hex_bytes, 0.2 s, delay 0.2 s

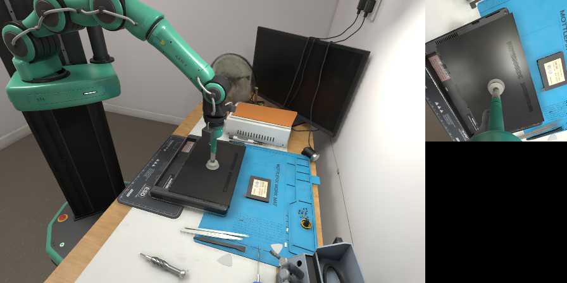R 16 509 584, -1 100 0, 84 1 -54, 0. Camera 548, 2 57 82, 100 -3 0

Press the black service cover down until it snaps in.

7FC7FF84F800800800FFF
